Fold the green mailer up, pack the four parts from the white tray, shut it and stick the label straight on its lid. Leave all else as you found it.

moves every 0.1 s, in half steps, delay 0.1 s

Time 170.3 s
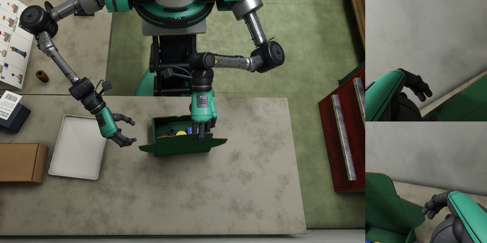C571 R461724318569573501506495400049t515515625i524578625m506579626r490540566l479539560e377697411 L517701312502592461495539592031t515476624i523430625m506430625r490460566l478461559e584706386

R490474443503500470500 L480544498500500500500e492512501
R497484453502500478500 L484534498
R501490472501500488500 L492518499
R501494490
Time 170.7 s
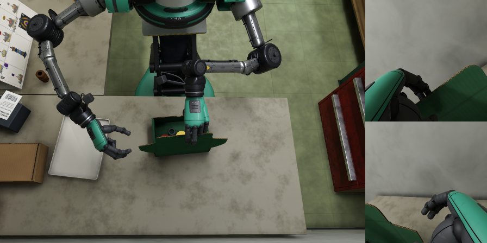C571 R459719307582558503506496400049t515515625i524578625m506579626r490540566l479539560e381702407 L513710311502592462495538592031t515476624i523430625m506430625r490460566l478461559e582709386

hold
R500500502500502500500
L500500500
R500500500
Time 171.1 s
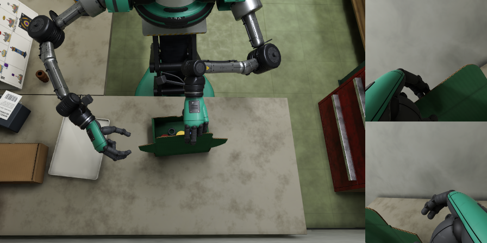C571 R459719307582557502505496400049t515515625i524578625m506579626r490540566l479539560e382703406 L513710312502592462495538592031t515476624i523430625m506430625r490460566l478461559e582709386

hold
Lt500496500i500505500m500505500
hold
Lt500496500i500505500m500505500
Lt500497500i500506500m500505500
